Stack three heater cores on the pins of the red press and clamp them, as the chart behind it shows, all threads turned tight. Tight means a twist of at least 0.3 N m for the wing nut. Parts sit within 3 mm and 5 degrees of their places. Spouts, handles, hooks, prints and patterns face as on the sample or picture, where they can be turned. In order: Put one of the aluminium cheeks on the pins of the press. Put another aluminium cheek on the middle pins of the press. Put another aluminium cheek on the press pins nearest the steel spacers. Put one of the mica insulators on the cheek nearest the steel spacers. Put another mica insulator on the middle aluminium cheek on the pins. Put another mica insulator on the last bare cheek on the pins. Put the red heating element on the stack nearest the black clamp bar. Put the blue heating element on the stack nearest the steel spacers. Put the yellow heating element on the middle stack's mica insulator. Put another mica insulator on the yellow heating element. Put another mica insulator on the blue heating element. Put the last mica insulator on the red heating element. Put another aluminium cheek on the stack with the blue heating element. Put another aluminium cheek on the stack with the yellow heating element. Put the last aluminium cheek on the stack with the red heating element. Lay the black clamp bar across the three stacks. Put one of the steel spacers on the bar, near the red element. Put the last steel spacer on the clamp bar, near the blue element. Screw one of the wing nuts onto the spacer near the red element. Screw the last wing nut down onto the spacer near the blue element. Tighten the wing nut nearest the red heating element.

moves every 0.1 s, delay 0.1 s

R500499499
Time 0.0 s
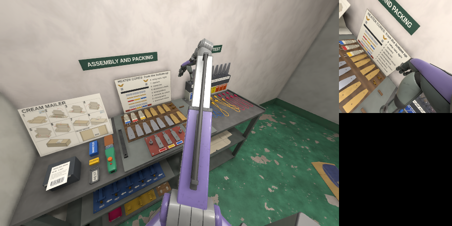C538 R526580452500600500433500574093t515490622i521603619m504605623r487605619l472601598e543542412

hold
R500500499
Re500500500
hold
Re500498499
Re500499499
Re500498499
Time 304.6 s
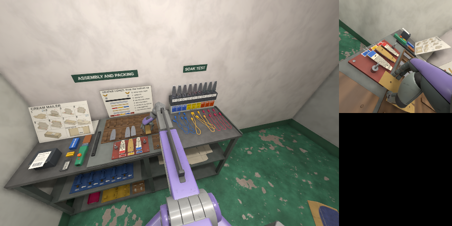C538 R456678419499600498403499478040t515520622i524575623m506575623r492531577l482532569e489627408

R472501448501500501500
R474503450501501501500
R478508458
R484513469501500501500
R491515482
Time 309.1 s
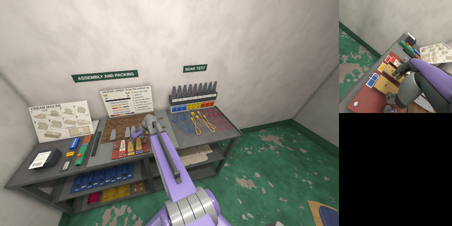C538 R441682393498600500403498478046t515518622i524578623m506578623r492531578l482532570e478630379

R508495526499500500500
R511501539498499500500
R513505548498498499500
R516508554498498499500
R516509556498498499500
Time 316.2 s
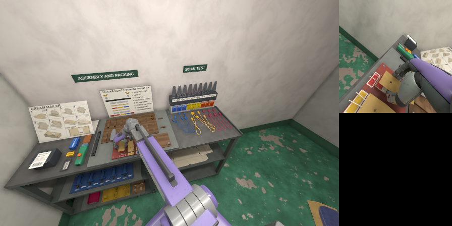C538 R412685385497600501403497477039t515521622i524574622m506575623r492530574l482532567e453633374

R501504500
R501503500
hold
hold
hold
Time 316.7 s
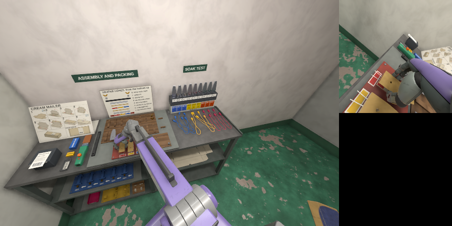C538 R412687386497600502403498477039t515521622i524574622m506575623r492530574l482532567e453634373

R501501500
R501503500
R500503500
R500503500
R501503500
R501503500
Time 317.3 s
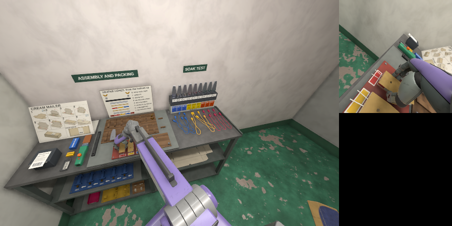C538 R412689386497600502403498477039t515521622i524574622m506575623r492530574l482532567e453636374

R501504500
R501505500
hold
hold
hold
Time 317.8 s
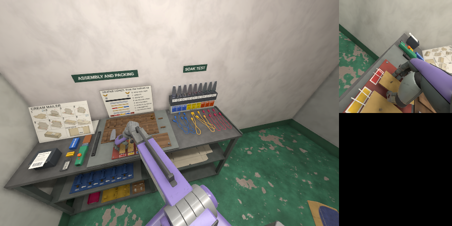C538 R412690386497600502403498477039t515521622i524574622m506575623r492530574l482532567e453637374

hold
hold
R501500500
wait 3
Rt500502500i500499501m500499500
Rt499500500i500499500m500501500r500500501
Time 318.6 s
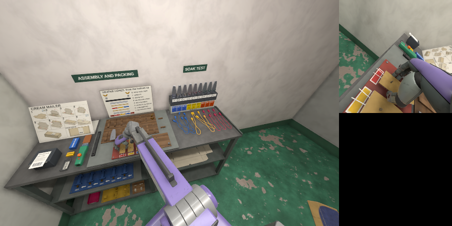C539 R410694384497600502403498476039t515521622i524574623m506575623r492530574l482532567e451640372

Rt500499500i500501500r500500501
Rm500501500r500500499
Rt500499500i500502500m500501500r500500499
Rt500498500m500502500
Rm500502500
Rt500498500i500501500r500500501l500500502
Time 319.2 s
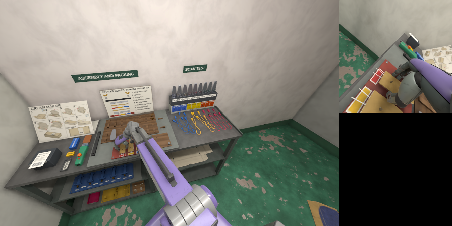C538 R412691386497600502403498477044t515518622i524577623m506578623r492530575l482532567e453637374

Rr499501502l500501502
Rl500501502
Rl500501502
Rr500500501
R501495500
R501488500l500500501
R501482500
R501479500
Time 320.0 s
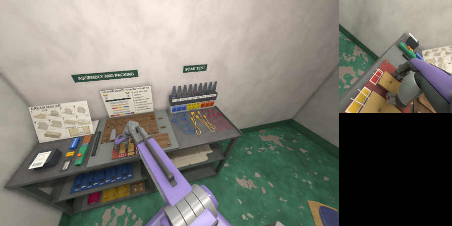C538 R412689386497600502403498477045t515517622i524577623m506578623r491531578l482532570e453636374

R501479501
R502479503
R504485509
R507491519500500499500
R511498533500500498500
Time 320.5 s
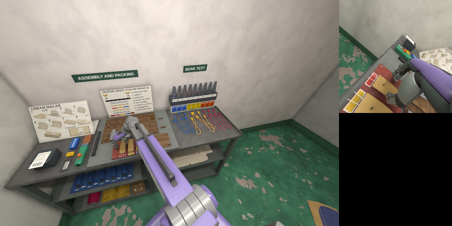C539 R410682386497600502403498476045t515517622i524577623m506578623r491531578l482532570e452631375

R515503544500499496500
R517506551500499496500
R518507555500499496500
R519508556500500496500
R520508557501500495500
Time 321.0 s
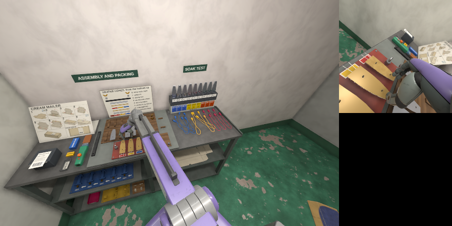C538 R419681408502600502403503476045t515517622i524577623m506578623r491531578l482532570e456628395

R518507553501499495500
R516507548501499496500
R513508538500500497500
R509508526500500498500
R506508514
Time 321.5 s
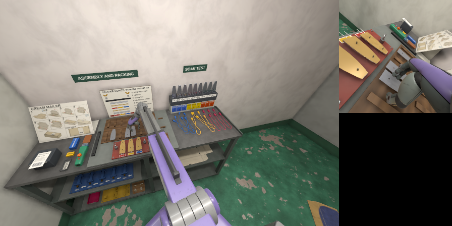C538 R428685432509600502404509475045t515517622i524577623m506578623r491531578l482532570e459631418

R503507506
R501506501
R500505499
R500504499
R501502499
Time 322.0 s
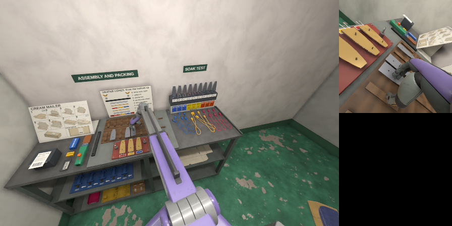C538 R429689436510599502404510475045t515517622i524577623m506578623r491531578l482532570e459634422

hold
hold
R502500500
R504500500
R505500501
R505500501
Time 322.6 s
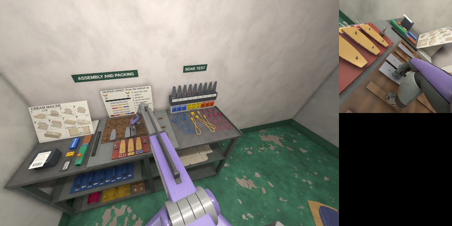C538 R430690436510600502404510475045t515517622i524577623m506578623r491531578l482532570e460634422

R505500501
R505500500
hold
hold
hold
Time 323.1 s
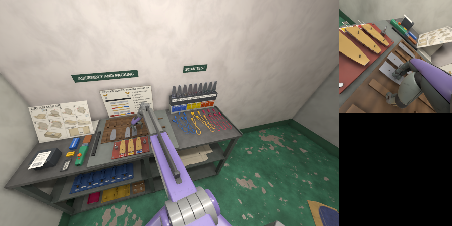C538 R431690437510600502404510475045t515517622i524577623m506578623r491531578l482532570e461634423

R500493499
R499487498500500501500
R494485492499500504500
R488489487498500508500
R485495484497500510500
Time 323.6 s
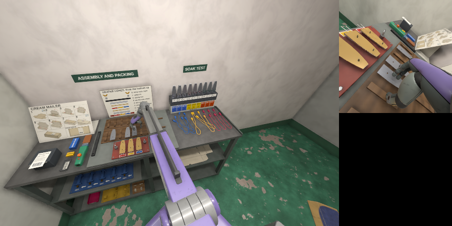C538 R430686435507600501404507475045t515517622i524577623m506578623r491531578l482532570e461632422

R487500485498500509500
R492504490499500506500
R497506495499500503500
R500507499
R501506500
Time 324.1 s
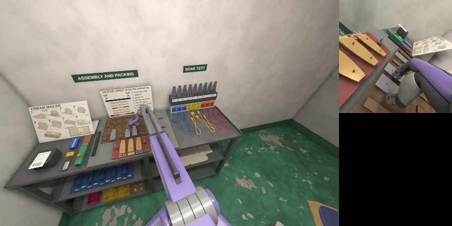C538 R425687430496600499403496475045t515517622i524577623m506578623r491531578l482532570e462635418

hold
R501501499
hold
hold
hold
R500504500500501500500
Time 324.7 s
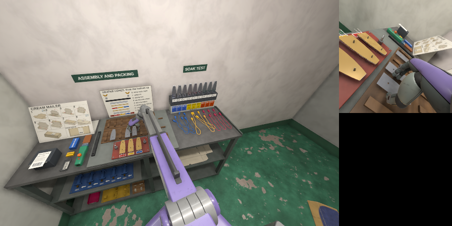C538 R425689430496600499403496475045t515517622i524577623m506578623r491531578l482532570e462637418

R500509499500502500500
R500512499
R500510499
hold
hold
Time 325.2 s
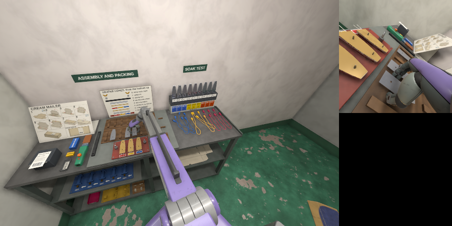C538 R425693430496600498403496476046t515517622i524577623m506578623r491531578l482532570e462640418

R501501500
Rt500504500i500497500m500496500
Rt500505500i500495500m500494500
Rm500494500
Rt500505500i500496500m500494500
R500501499t500500499i500496500m500499500
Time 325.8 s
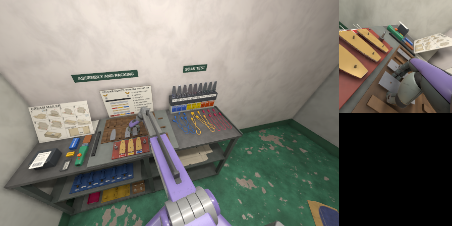C538 R425693430497600499403496476039t515519622i524573623m506573624r491531578l482532570e461640418

Rt500503499i499500500m500498499
Rt501509498i499499499m500496498r500499497l501500498
Rt501512498i499498499m500495498r500499496l502499496
Ri500497500r500499496
Rt501510499r500499496l502500496
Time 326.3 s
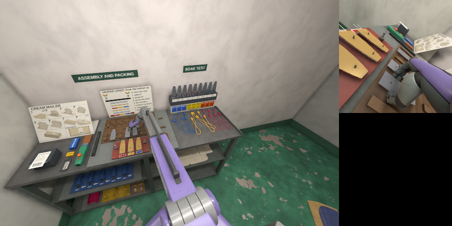C538 R425693430497600499403496476038t515520622i523572623m506572623r491530575l483531566e461641418

Rr500499496l501500496
Rr500499496l501499496
Rr500499496l501499496
R500500499r500499496l501500496
R500496499r500499496l500500497
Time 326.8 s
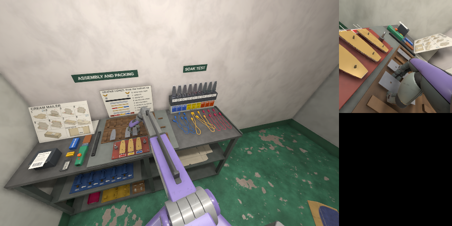C538 R425693430497600499403496476038t515520622i524572623m506572623r492529570l484530561e461640418

R501491499r500499496l500500498
R502484497i500496499r500500496l500500498
R505480492
R510478479501500500500
R516478466t500509498r500500497
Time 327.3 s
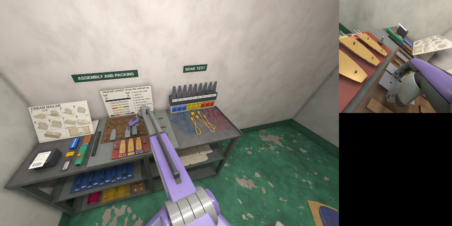C538 R426686427496600499403496476038t515520622i524572623m506572623r492528566l483531556e463635414

R521481453501500501500
R524486447
R525489444501500500500
R524492447
R520498455500500500500
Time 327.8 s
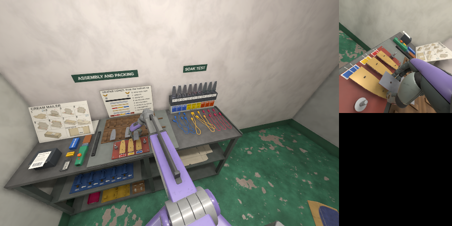C538 R437680403496600501403496477038t515520622i524572623m506572623r492528565l483531556e474629389

R516505466
R510511479500500500500
R505512490
R502511497
R501508500
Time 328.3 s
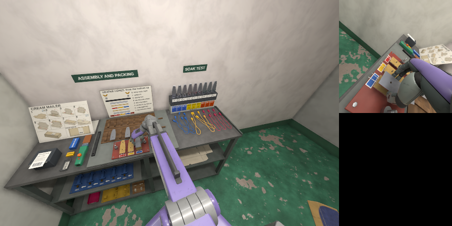C539 R439687391496600501403496476038t515520622i524572623m506572623r492528565l483531556e476635378

R500506500
R500505500
hold
hold
hold
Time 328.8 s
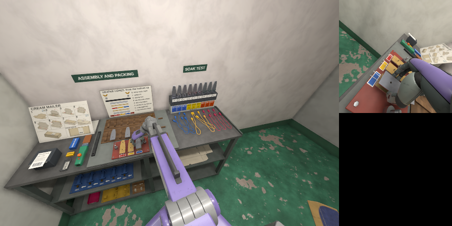C538 R441687393496600501403496477038t515520622i524572623m506572623r492528565l483531556e478634379

R501501499500501500500
R501503500
R501504500
R500503500
R500502499
R500503499
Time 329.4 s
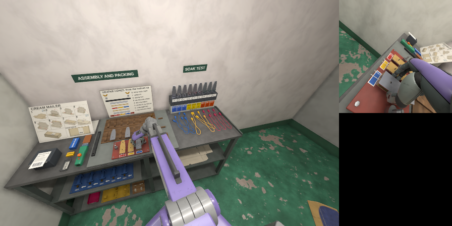C538 R441688393496600501403496477038t515520622i524572623m506572623r492528565l483531556e478635379

R501504500
R501505500
hold
hold
R500500500
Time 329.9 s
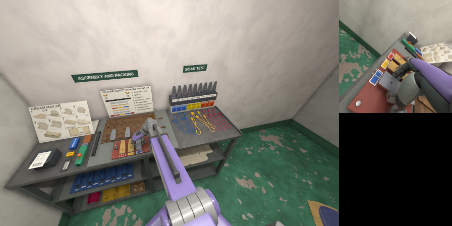C538 R441690393496600501403496477037t515520622i524572623m506572623r492528565l483531556e478637379

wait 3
R501500500t501507499i500498500m500496500
R502500500t500502500i500499500m500499500r500500499
Rt500499500i500501500m500500499r500500499
R501499500m500500499r499500500
R501492500t500499500i500501500m500501500r499500500
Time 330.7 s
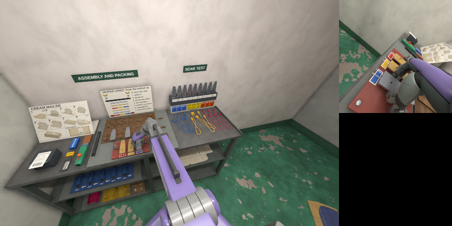C539 R439693391496600501403496476040t515519622i524574623m507573623r492528565l483531556e476640378

R501485500t500499500i500501500m500501500r500500499
R501479500t500498500i500502500m500502500r500500499
R500478500m500503500r500500503l500500502
R499480501t500499500i500502500m500503500r500501505l500500505
R496483504r500501505l499501510
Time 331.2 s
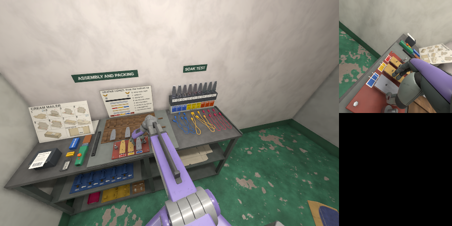C538 R441682393496600501403496477044t515517622i524576623m507576623r492528567l483531557e478632379

R489489511r500503506l499500506
R481495520i499501500r500502505l500500506
R472501530r499502505l500500505
R466505536499500500500t500501500
R462508541r500501502
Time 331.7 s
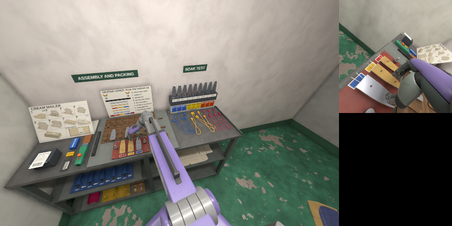C539 R430683400496600501403496476046t515517622i523577623m507578623r491531576l482531567e470631385

R460508541r500500501l500501502
R461508540r500500501
R465508537500500500500l500501502
R472508530
R480508522
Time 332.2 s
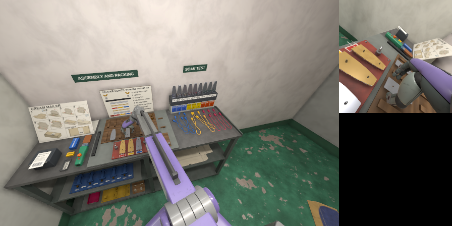C538 R413684422497600499403497477045t515518622i523577623m507578623r491532578l482532570e452633410

R490507511500501501500
R496507504
R500506500
R501506499
hold
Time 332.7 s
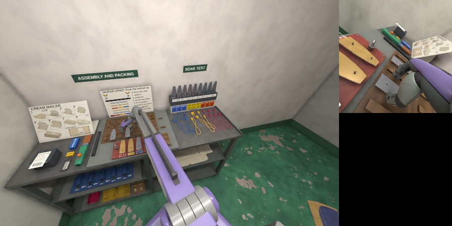C538 R410688426496600499403496478045t515518622i523577623m507578623r491532578l482532570e450636413

hold
hold
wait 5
R501504499
R501509499
R501512499
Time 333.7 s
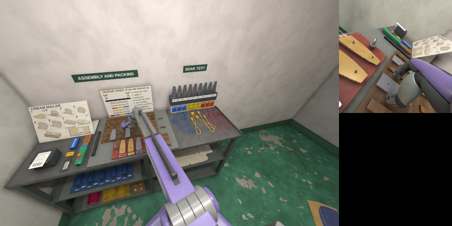C538 R411690425496600499403496478045t515518622i523577623m507578623r491532578l482532570e450637413

R501510500
hold
hold
R501500499t500501500i500499500m500499500
Rt500505500i500495500m500495500
hold
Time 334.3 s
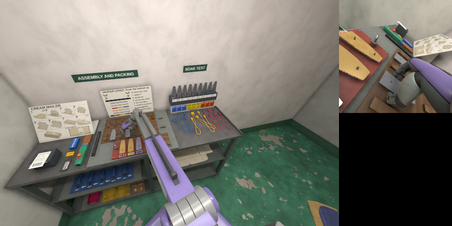C538 R411693425496600499403496478044t515518622i523577623m507577623r491532578l482532570e450640413

Rm500495500
Rt500501500i500501500m499500500
Rt501506499i500499500m500498499r500499498l501500499
Rt501510498i500497500m500496499r500499496l502499496
Ri500496500
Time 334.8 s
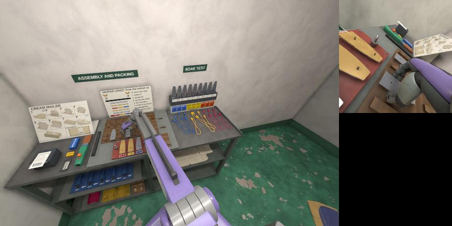C538 R411693425496600499403496478040t515520622i523574623m506574623r491531578l482532570e450640413

Ri500495500m500495499r500499496l502499496
Rt501509498m500494499r500499496l502500496
Rr500499496l501499496
Rr500499496l501499496
R500497500r500499496l500500497
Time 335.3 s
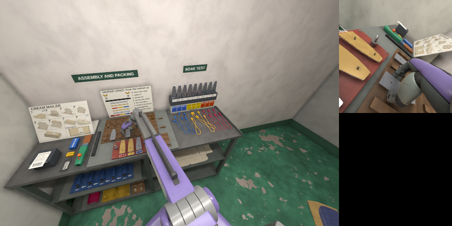C538 R411693425496600499403496478038t515521622i524573623m507573623r492530572l484530562e450640413

R500494500r500499496
R501488498t500510498r500499496l500501498
R503483495r500499496
R506480488
R511480477r500500496l500500499
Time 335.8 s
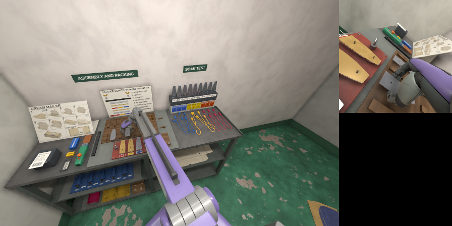C538 R411688424496600499403496478038t515521622i524573623m507573623r492528567l483531558e451636411

R516484464
R521490454501500500500
R524493448
R525495447501499500500
R522497451501499500500
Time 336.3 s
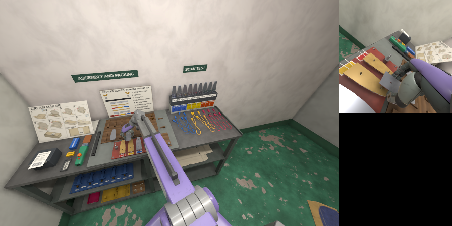C538 R420683405496600501403496478038t515521622i524573623m507573623r492528565l483531557e458632395

R519499458
R514501470500500500500
R509504482
R504505491
R501506497
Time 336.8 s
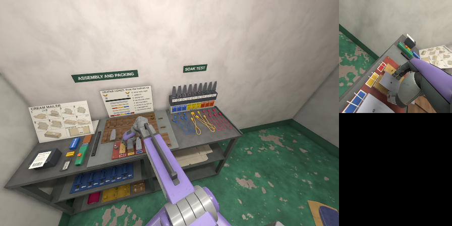C539 R424687388496600502403496476038t515521622i524573623m507573623r492528565l483531557e464635375

R501505499
R501505500
R501503500
hold
R501500500t502509498i499495499r500501498
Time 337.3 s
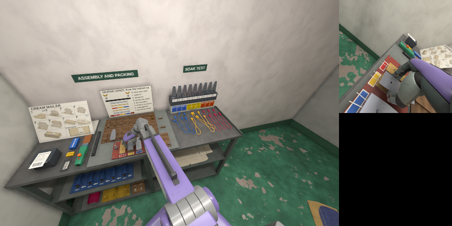C538 R426686389496600502403496477038t515521622i524573623m507573623r492528565l483531557e466634376

hold
hold
R500501500
R499502500499500500500
R500503500
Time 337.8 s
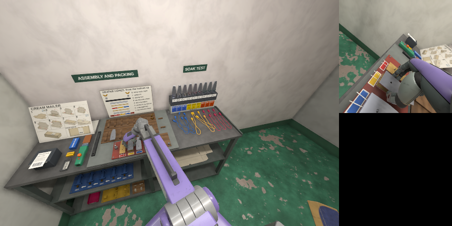C538 R426687389496600501403496477038t516520622i523573623m507573623r492529564l483531557e466634376

R500503500t500510498
R501503500
R500503500
R501504500
R501505500
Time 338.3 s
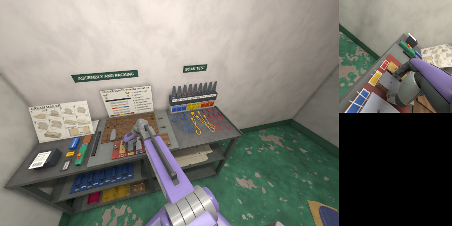C538 R426689389496600501403496477037t515520622i523573623m507573623r492529564l483531557e466636377

hold
hold
hold
hold
R500500499t499509498
R500501500
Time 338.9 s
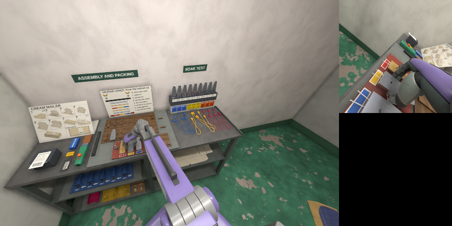C539 R424693387496600501403496476037t515521622i523573623m507573623r492529564l483531557e464640375

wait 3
R501500500t500505499i500498500m500497499r500500499
Rt500499500i500499500m500499500r500500501
Ri500501500m500501500r499500500
R501499500m500501500r500500499
R501492500t500499500i500501500m500501500r500500499
R500485501i500502500m500502500
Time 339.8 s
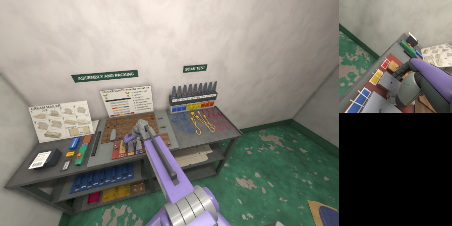C539 R424693387496600501403496476040t514519622i523574623m507574623r492529565l483531557e464640375

R493481505t500498500i500503500m500502500
R484481510t500499500m500503500r500500503l500501504
R473481517r499501507l500500505
R467481521i500501500r499501505l500501509
R468485521t501500500m499500500r500500503l500500505
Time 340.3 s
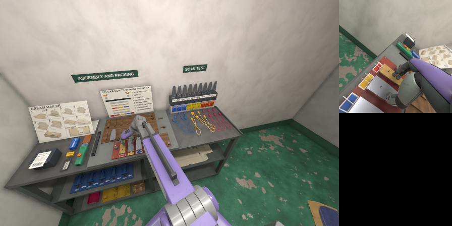C539 R417685392496600500403496476045t514517622i523577623m507578623r492529570l483531561e455633382

R471490519r500501503l500500505
R470498519500499501500r500501503l500500505
R466504521r500501503
R460508526r500501503
R456509529499500500500r500501502l500501502
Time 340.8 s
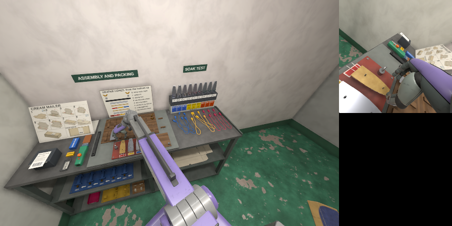C538 R405679403496600500403496476045t515517622i523577623m506578623r492531575l482531568e446628392

R454510529
R457510527
R467509521l500501501
R476508515500499501500
R488507509
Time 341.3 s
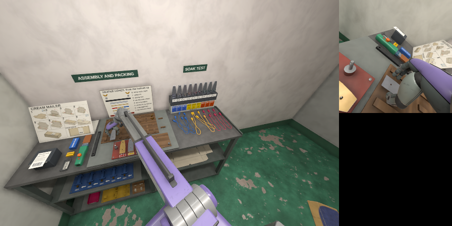C538 R385684416497600499403496476045t515517622i523577623m506578623r492532578l482532570e427633406

R495507504
R500507500
R501506499
R502504499
hold
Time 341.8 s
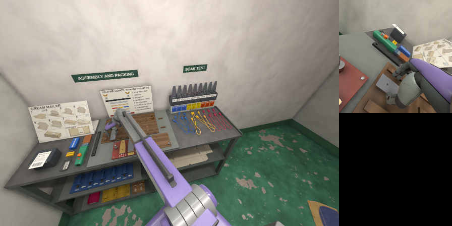C538 R381688419496600498403496475045t515517622i523577623m506578623r492532578l482532570e424636409

R501499500
hold
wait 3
R502498499
hold
hold
